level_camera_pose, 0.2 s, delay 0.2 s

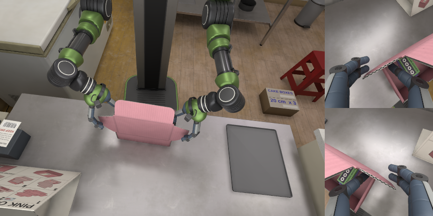R -159 663 331, 26 85 -46, -89 3 -45, 41, tips 0 -29 145, 12 29 146, -12 29 147. L 120 664 296, -37 85 -37, -74 -3 68, 41, tips 0 30 145, 12 -29 146, -12 -29 146. Base. Camera 1624, 7 85 52, 100 -8 0
R460666333526585454411503455041t500500500i500500500m500500500 L530666324463585463426497568041t500500500i500500500m500500500 B500500500

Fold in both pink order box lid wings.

R463669337492586449404508528035t500501500i500494500m500496500 L529669329496586449400493496031t500496500i500506501m500503500
